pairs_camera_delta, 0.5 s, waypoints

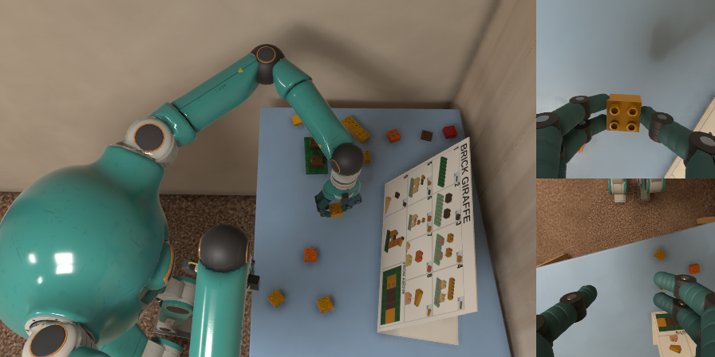R -56 219 917, 2 51 86, 22 -84 49, 55, tips 0 -37 145, 12 35 146, -12 35 146. L 178 77 1316, 1 51 86, 99 -12 6, 25, tips 0 20 144, 12 -23 146, -12 -22 146. Base. Camera 1253, -2 -51 -86

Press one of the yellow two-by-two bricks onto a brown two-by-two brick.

R: position x=+0 y=+0 z=+0 grip=+1 thumb thumb_x=+0 thumb_y=-1 thumb_z=+0 index index_x=+0 index_y=+0 index_z=+0 middle middle_x=+0 middle_y=+0 middle_z=+0 | L: position x=-31 y=-129 z=+75 rotation rx=-0.1 ry=+2.2 rz=+4.6 grip=-15 thumb thumb_x=+0 thumb_y=-29 thumb_z=-14 index index_x=+0 index_y=+23 index_z=-9 middle middle_x=+0 middle_y=+24 middle_z=-9 | base forward=+0 left=+0 turn_left=+0.0
